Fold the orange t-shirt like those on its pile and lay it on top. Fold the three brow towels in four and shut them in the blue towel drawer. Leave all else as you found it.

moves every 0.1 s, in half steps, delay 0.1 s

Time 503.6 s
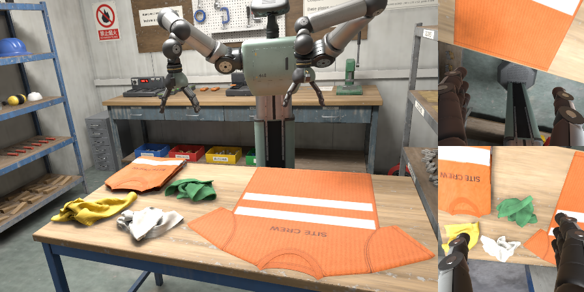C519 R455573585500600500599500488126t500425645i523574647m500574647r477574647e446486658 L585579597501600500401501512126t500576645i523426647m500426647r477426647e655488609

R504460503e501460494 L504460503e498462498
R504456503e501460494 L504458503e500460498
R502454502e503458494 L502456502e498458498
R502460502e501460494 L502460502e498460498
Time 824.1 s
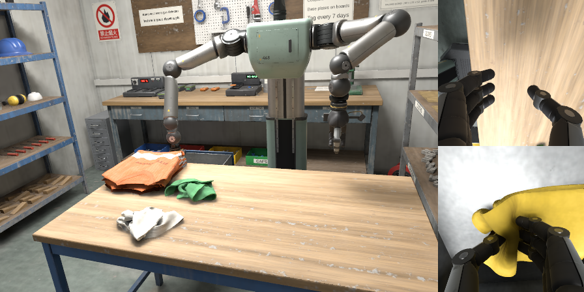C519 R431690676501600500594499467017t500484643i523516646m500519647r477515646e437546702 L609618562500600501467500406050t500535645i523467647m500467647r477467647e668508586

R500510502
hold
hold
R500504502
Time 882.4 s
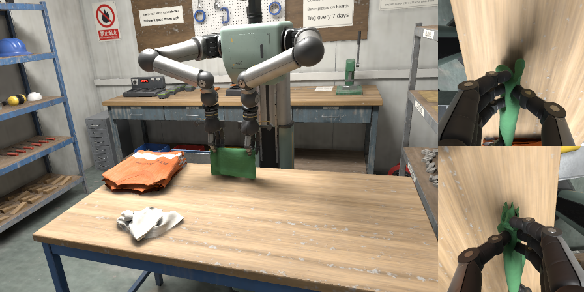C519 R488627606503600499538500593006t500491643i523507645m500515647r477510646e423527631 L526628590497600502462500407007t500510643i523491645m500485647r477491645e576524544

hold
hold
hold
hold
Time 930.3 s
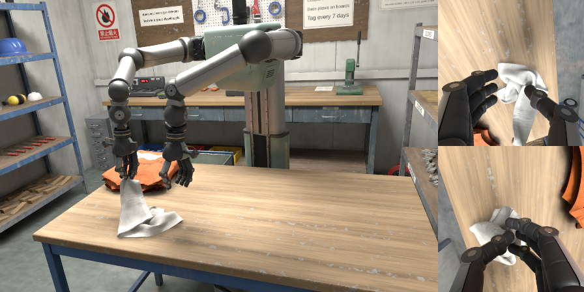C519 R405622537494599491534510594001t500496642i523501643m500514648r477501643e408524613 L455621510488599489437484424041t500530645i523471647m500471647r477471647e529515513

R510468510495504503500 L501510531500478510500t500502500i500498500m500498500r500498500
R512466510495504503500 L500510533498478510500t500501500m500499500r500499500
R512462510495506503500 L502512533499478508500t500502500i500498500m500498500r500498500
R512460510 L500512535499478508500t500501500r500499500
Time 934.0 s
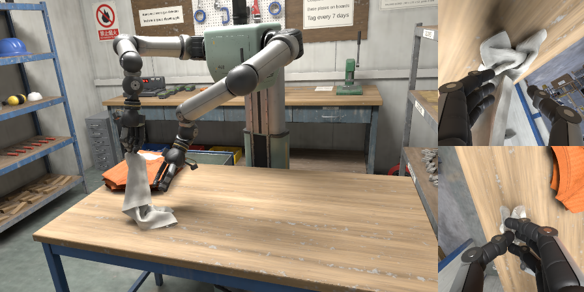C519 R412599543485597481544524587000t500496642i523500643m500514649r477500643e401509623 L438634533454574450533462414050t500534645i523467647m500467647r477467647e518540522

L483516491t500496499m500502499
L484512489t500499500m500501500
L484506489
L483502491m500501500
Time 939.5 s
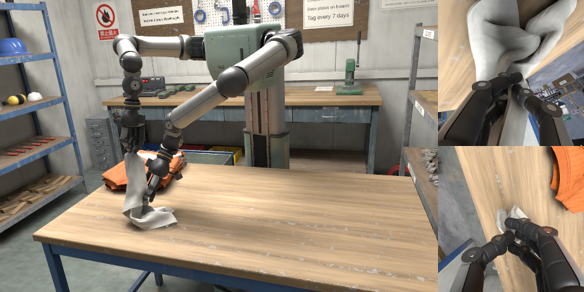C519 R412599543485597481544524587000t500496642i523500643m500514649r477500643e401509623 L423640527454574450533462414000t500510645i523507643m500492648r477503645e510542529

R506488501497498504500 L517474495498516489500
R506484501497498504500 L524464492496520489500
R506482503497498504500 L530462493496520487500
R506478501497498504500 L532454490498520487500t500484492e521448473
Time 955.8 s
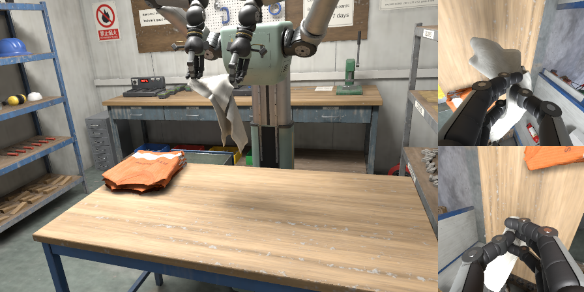C519 R473542579488592464519538591000t500497642i523500643m500514649r477500643e433461659 L512546556468589468469458415000t500508644i523507643m500490649r477503645e604466562

R503524492 L494554491499488514500
R502524490 L492556490499486514500e488530477
R502526490 L492558490499486514500e486530479
R503526492 L491558492498488514500e484536475
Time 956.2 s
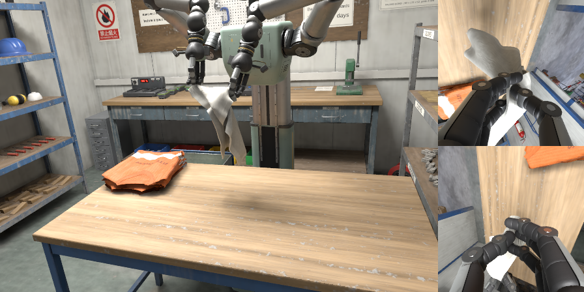C519 R473548576488592464519538591000t500497642i523500643m500514649r477500643e433463655 L510558553462586465482456412000t500508644i523507643m500490649r477503645e603473557

R503526492 L493558493498488514500e482540474
R504526491 L493558495499488516500e480542478
R504524491 L492558499499488516500
R503522492 L490552500499488514500
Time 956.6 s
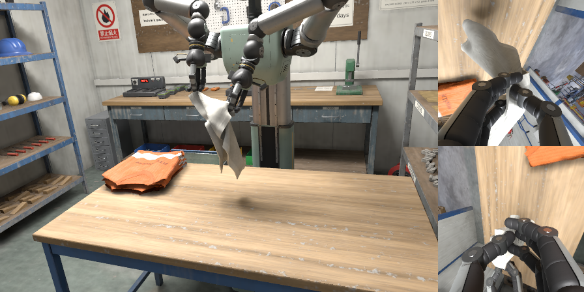C519 R474554574488592464519538591000t500497642i523500643m500514649r477500643e433465651 L508571551457581460495454411000t500508644i523507643m500490649r477503645e599481552

R501522492500502500500 L487552502499486514500
R499522492502502500500 L485550503499486514500
R501524492504502501500 L483554505499488514500
R501524492502502500500 L479554504499488516500
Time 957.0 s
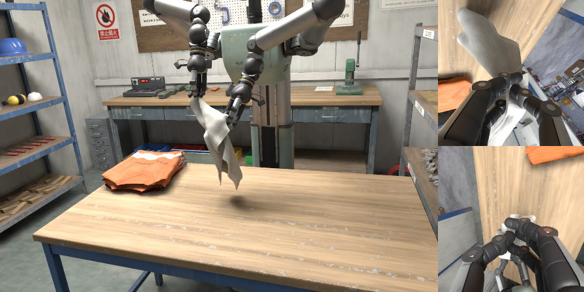C519 R474559571488593465520537591000t500497642i523500643m500514649r477500643e434468647 L505583551453576455509454412000t500508644i523507643m500490649r477503645e592490548

R501524492502504500500 L477556504499486516500e453548489
R501524492504504501500 L475556506499486514500e448550493
R501524492 L472554507498488514500e454556494
R501524492502502498500 L472552507499488514500
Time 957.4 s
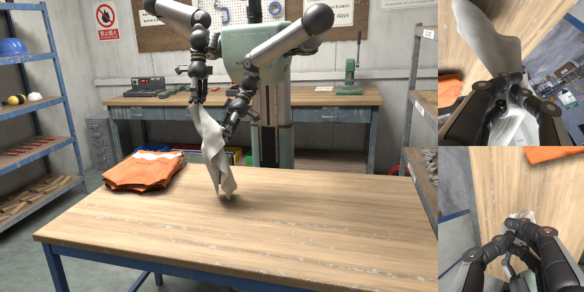C519 R474565569487594467522535591000t500497642i523500643m500514649r477500643e435470642 L500595551450571450523455414000t500508644i523507643m500490649r477503645e582501545

R501522492502504498500 L474548508499488514500
R503520494504504501500e514506478 L476546508499488514500
R503516494 L479540506499488514500
R503512494502502500500 L481534507499486516500
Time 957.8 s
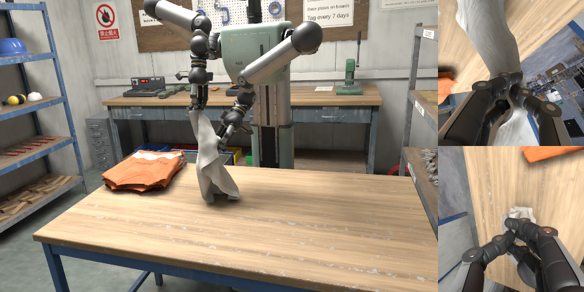C519 R474570567486594470524532592000t500497642i523500643m500514649r477500643e437472637 L493606552447565445535458416000t500508644i523507643m500490649r477503645e574513544

R501512496504504501500 L484528507499486516500
R500508498504504501500 L489520506499488514500
R502504500 L495510503499494508500
R502500502
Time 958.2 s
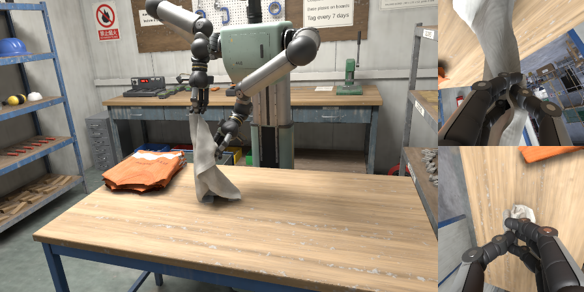C519 R474573566485595473526530592000t500497642i523500643m500514649r477500643e439473634 L490613552446559440547462421000t500508644i523507643m500490649r477503645e570524545

hold
L501496504
hold
hold
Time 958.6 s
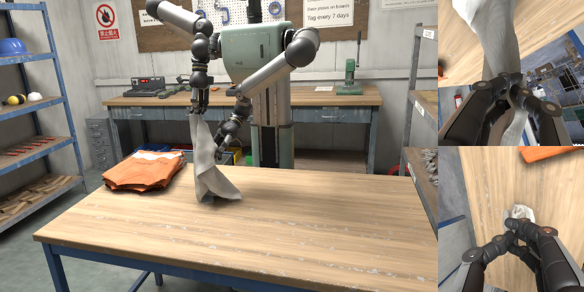C519 R474573566485595473526530592000t500497642i523500643m500514649r477500643e439473634 L490613552446558439548462421000t500508644i523507643m500490649r477503645e570524545

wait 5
Lt500488494i500498500m500513494r500502498
Lt500496497i500490502m500507496r500495500
Lt500503500i500484503m500501497r500488501
Lt500505501i500484503m500500498r500487502
Lt500505501r500487502
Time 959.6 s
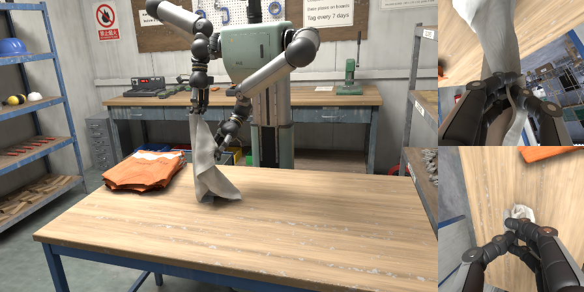C519 R474573566485595473526530592000t500497642i523500643m500514649r477500643e439473634 L490613552446558439548462421002t500508644i523497645m500489648r477497645e570524545

Lt500504501i500496501r500494501
L501498504t500505501i500495501m500498499r500495500
Lt500503501m500497500r500498500
Lt500502500r500499500
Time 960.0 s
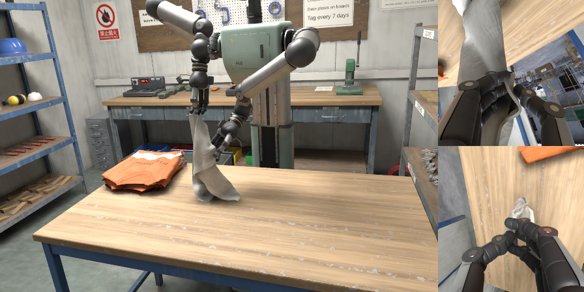C519 R474573566485595473526530592000t500497642i523500643m500514649r477500643e439473634 L490613552446558439548462421007t500514645i523489646m500489646r477488646e570524545

L502498502i500499500
Lt500503500i500497500m500497500r500498500
hold
L501498504r500498500
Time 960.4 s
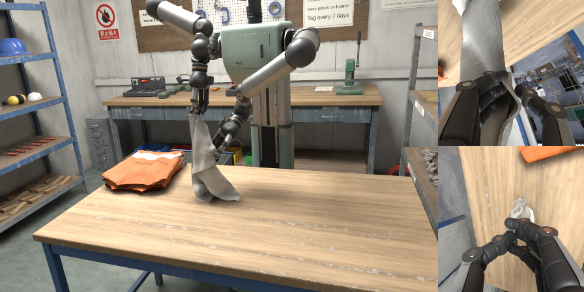C519 R474573566485595473526530592000t500497642i523500643m500514649r477500643e439473634 L490613552446558439548462421012t500516645i523486647m500486647r477486647e570524545

Lt500501500i500499500
Lt500503500i500497500m500497500r500497500
L502498502
hold
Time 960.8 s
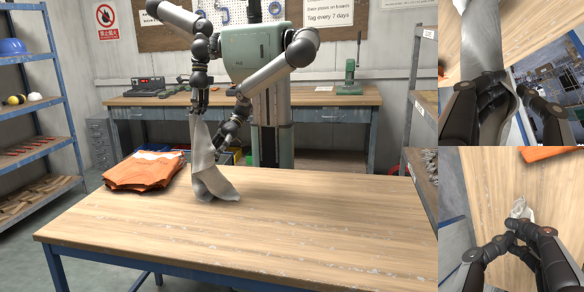C519 R474573566485595473526530592000t500497642i523500643m500514649r477500643e439473634 L490613552446558439548462421016t500518645i523484647m500484646r477484647e570524545

Lt500501500i500500499m500499500r500499500
L503498505t500503500i500497500m500497500r500497500
L507498505t500501500i500499500m500499500r500499500
L509498506t500504500i500496500m500497500r500497500
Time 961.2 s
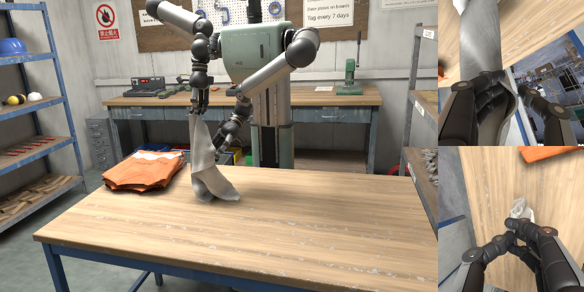C519 R474573566485595473526530592000t500497642i523500643m500514649r477500643e439473634 L490614553446558439548462421021t500520645i523482646m500481647r477481647e570525545

L509496506t500501500i500499500m500499500r500499500
L509496508t500504500i500497500m500496500r500497500
L509498508t500506500i500494500m500494500r500494500
hold
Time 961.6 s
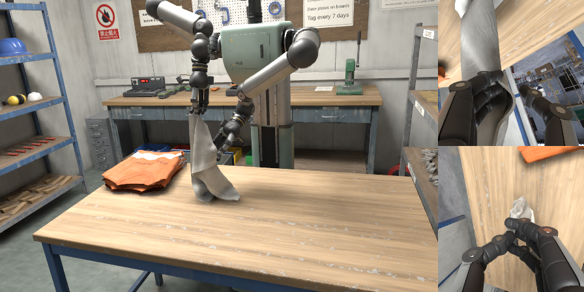C519 R474573566485595473526530592000t500497642i523500643m500514649r477500643e439473634 L492613553446558439548462421026t500523645i523479647m500479647r477479647e571525545

hold
hold
hold
hold
hold
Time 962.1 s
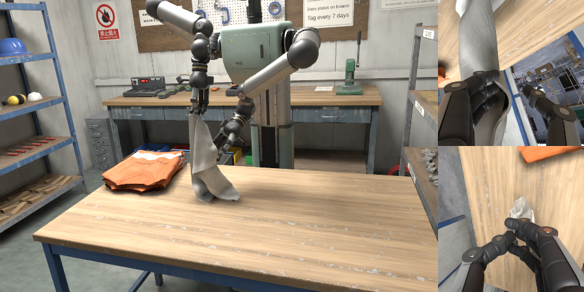C519 R474573566485595473526530592000t500497642i523500643m500514649r477500643e439473634 L492613554446558439548462421036t500528645i523474647m500474647r477474647e572525545

hold
L501496504
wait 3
R500490502 L500488502e502496500
R496482501 L500478502e509500497
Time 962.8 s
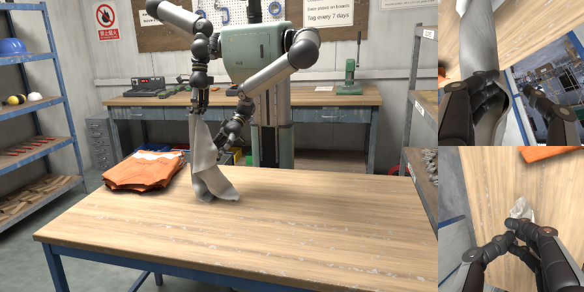C519 R474573566485595473526530592000t500497642i523500643m500514649r477500643e439473634 L492613554446558439548462421036t500528645i523474647m500474647r477474647e572526545

R494474501498500502500 L501470504e513508496
R492468501 L501466504e517512497
R492464501498500502500 L502460502e516514499
R490462500 L502456502e510514500
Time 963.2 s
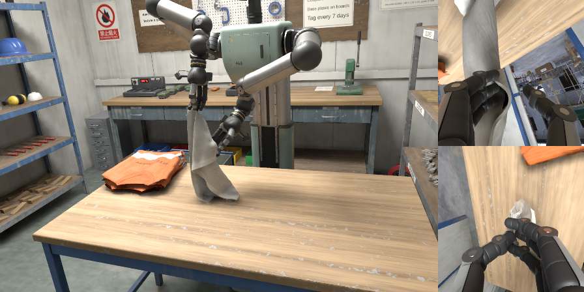C519 R473568565485595472526531592000t500497642i523500643m500514649r477500643e439471637 L492608554446558439548462421036t500528645i523474647m500474647r477474647e575528544

R488458500498500502500 L501454504e500508502
R488456500 L501450504500498500500e481486503
R488456500498500502500 L501448504e473458503
R488456500 L499448504e471438503
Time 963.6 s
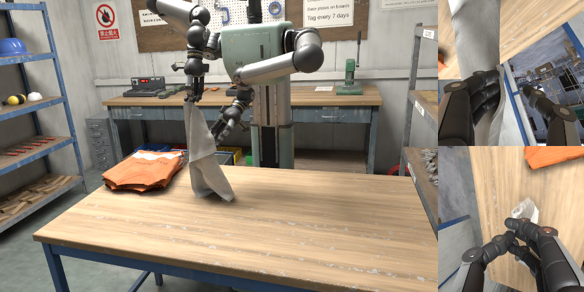C519 R470560565484594471525533591000t500497642i523500643m500514649r477500643e438468641 L492598554446558439548463421036t500528645i523474647m500474647r477474647e575528544

R488456500 L499450504e475432506
R488456500498500502500 L501452504e480428509
R490460500 L502454502e492428509
R490462500498500502500 L501456504e496432509
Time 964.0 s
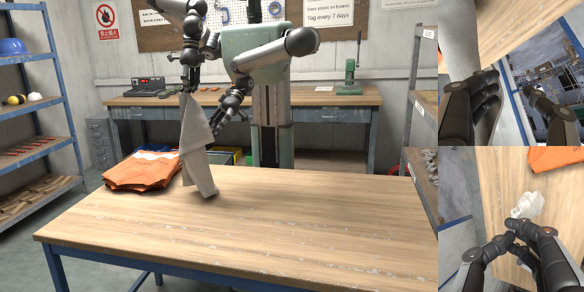C519 R467551564483594470525534591000t500497642i523500643m500514649r477500643e439464645 L492588554446558439548462421036t500528645i523474647m500474647r477474647e569514546

R492466501 L501462504e496436511
R494470501498500502500 L501468504e498440514
R494476501 L500474502e500454512
R496482501498500502500 L500480502e503468509
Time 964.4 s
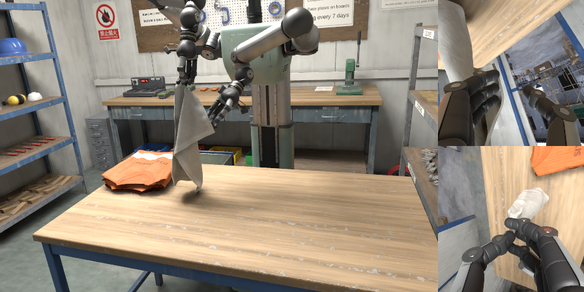C519 R465543564482593468525535590000t500498642i523500643m500514649r477500643e439461648 L492580554446558439549462421036t500528645i523474647m500474647r477474647e568499549

L502488502e506484503
hold
hold
hold
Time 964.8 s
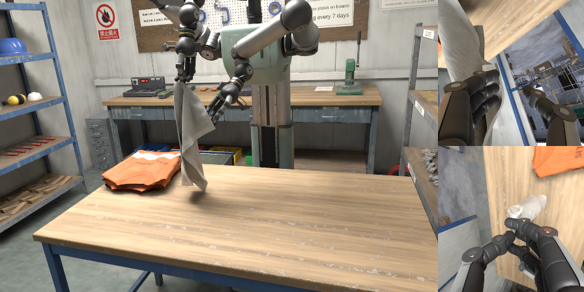C519 R464541564482593467525536590000t500498642i523500643m500514649r477500643e439461649 L492577554446558439549462421036t500528645i523474647m500474647r477474647e568494550

hold
hold
hold
hold
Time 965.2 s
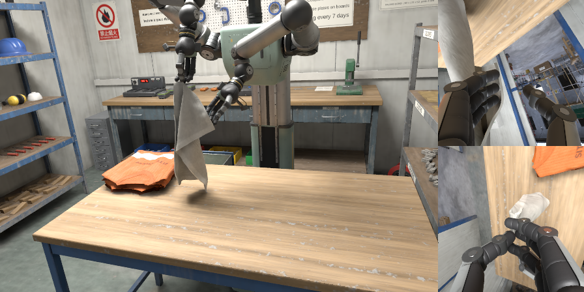C519 R464541563482593467525536590000t500498642i523500643m500514649r477500643e439461649 L492577554446558439549462421036t500528645i523474647m500474647r477474647e568494550

hold
hold
hold
hold
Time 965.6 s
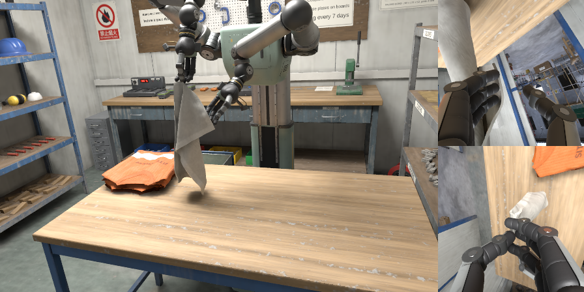C519 R464541563482593467525536590000t500498642i523500643m500514649r477500643e439461649 L492577554446558439549462421036t500528645i523474647m500474647r477474647e568494550

hold
hold
hold
hold
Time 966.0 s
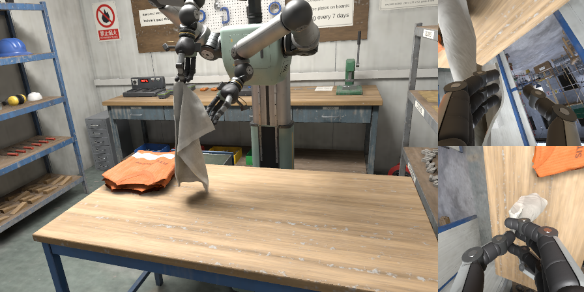C519 R464541563482593467525536590000t500498642i523500643m500514649r477500643e439461649 L492577554446558439549462421036t500528645i523474647m500474647r477474647e568494550

hold
hold
hold
hold
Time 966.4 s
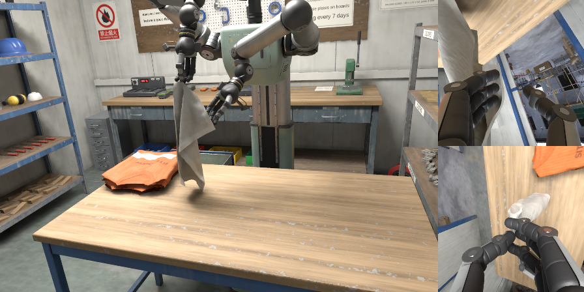C519 R464541563482593467525536590000t500498642i523500643m500514649r477500643e439461649 L492577554446558439549462421036t500528645i523474647m500474647r477474647e568494550

hold
hold
hold
hold
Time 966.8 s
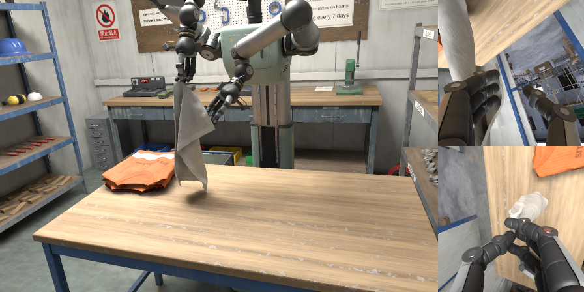C519 R464541563482593467525536590000t500498642i523500643m500514649r477500643e439461649 L492577554446558439549462421036t500528645i523474647m500474647r477474647e568494550

hold
hold
hold
hold
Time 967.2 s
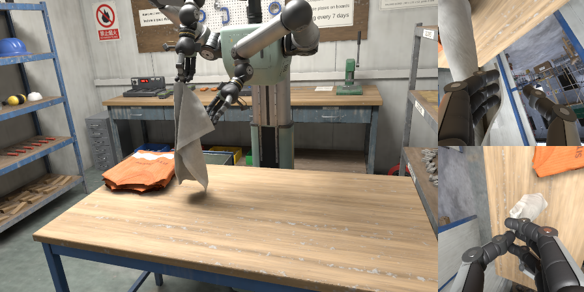C519 R464541563482593467525536590000t500498642i523500643m500514649r477500643e439461649 L492577554446558439549462421036t500528645i523474647m500474647r477474647e568494550

hold
hold
hold
hold
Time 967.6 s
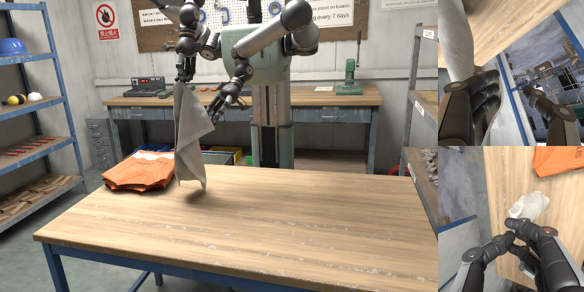C519 R464541563482593467525536590000t500498642i523500643m500514649r477500643e439461649 L492577554446558439549462421036t500528645i523474647m500474647r477474647e568494550

hold
hold
hold
hold
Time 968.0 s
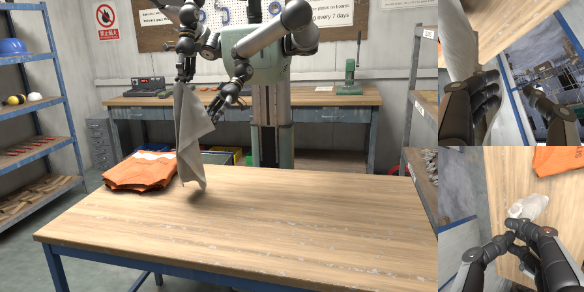C519 R464541563482593467525536590000t500498642i523500643m500514649r477500643e439461649 L492577554446558439549462421036t500528645i523474647m500474647r477474647e568494550

hold
hold
hold
hold
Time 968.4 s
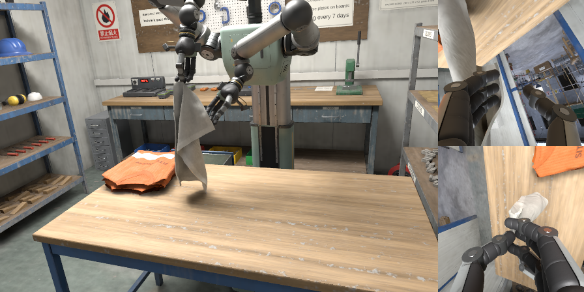C519 R464541563482593467525536590000t500498642i523500643m500514649r477500643e439461649 L492577554446558439549462421036t500528645i523474647m500474647r477474647e568494550

hold
hold
hold
hold
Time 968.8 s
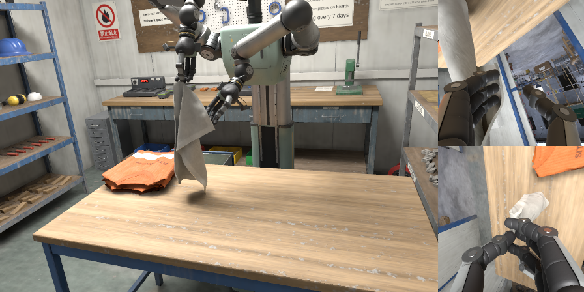C519 R464541563482593467525536590000t500498642i523500643m500514649r477500643e439461649 L492577554446558439549462421036t500528645i523474647m500474647r477474647e568494550

hold
hold
hold
hold
